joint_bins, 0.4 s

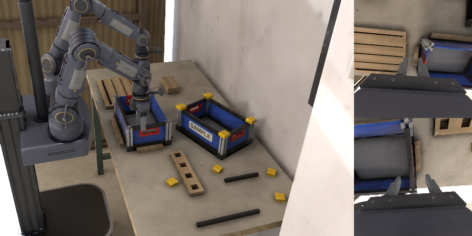R joints 9 14 13 120 -30 51 24, 367 -228 117, 0 0 -100, 0 -100 0, 65. L joints -48 38 -40 96 4 57 11, 461 98 147, 0 0 -100, -1 -100 0, 26. Torso joints 503. Base. Camera 6 -1636 1086, 29 79 -54, 95 -32 4

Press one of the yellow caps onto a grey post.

157 124 118 105 135 137 58 152 128 128 128 128 128 128 128 60 128 128 128 128
